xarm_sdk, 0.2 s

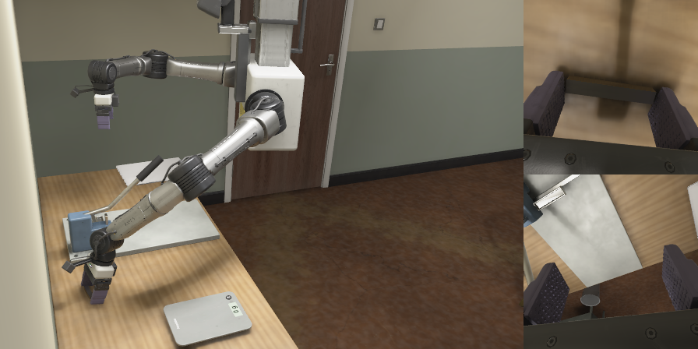R 573 3 1227, 0 0 -100, 0 -100 0, 94. L 575 484 868, 28 13 -95, 41 -91 0, 84. Base. Camera 324 1768 1877, -16 -89 -43, -99 15 7
right.set_servo_cartesian([572.8, 3.1, 1227.5, 180.0, 0.0, 0.0])
right.set_gripper_position(850)
left.set_servo_cartesian([574.8, 483.7, 867.8, 179.8, -18.0, 24.5])
left.set_gripper_position(763)
base.move(0.0, 0.0, 0.0)

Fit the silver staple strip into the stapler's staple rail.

right.set_servo_cartesian([573.2, 3.2, 1227.7, 180.0, 0.0, 0.0])
left.set_servo_cartesian([575.4, 483.3, 867.6, 179.8, -17.9, 24.5])
left.set_gripper_position(850)
base.move(0.0, -0.2, 0.0)
